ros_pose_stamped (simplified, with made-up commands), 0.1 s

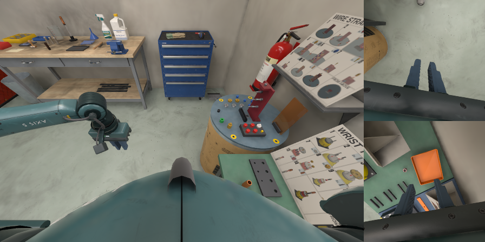R -76 -735 325, 2 0 -100, -28 -96 0, 38. L 348 236 221, 0 0 -100, 0 100 0, 16. Base. Head 0 49. Camera 108 0 646, 66 0 -75, 0 -100 0
right_pose: {position: {x: -0.0756, y: -0.7350, z: 0.3250}, orientation: {x: 0.990, y: -0.140, z: 0.010, w: 0.001}}
right_gripper: {position: 0.0383}
left_pose: {position: {x: 0.3476, y: 0.2360, z: 0.2209}, orientation: {x: -0.001, y: -1.000, z: -0.001, w: 0.002}}
left_gripper: {position: 0.0162}
base: {forward: 0.0000, left: 0.0000, turn_left: 0.000}
head: {pan: -0.001, tilt: 0.850}

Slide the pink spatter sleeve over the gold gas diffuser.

right_pose: {position: {x: -0.0768, y: -0.7349, z: 0.2860}, orientation: {x: 0.990, y: -0.140, z: 0.019, w: 0.004}}
left_pose: {position: {x: 0.3475, y: 0.2359, z: 0.2209}, orientation: {x: -0.001, y: -1.000, z: -0.001, w: 0.002}}
head: {pan: -0.002, tilt: 0.849}
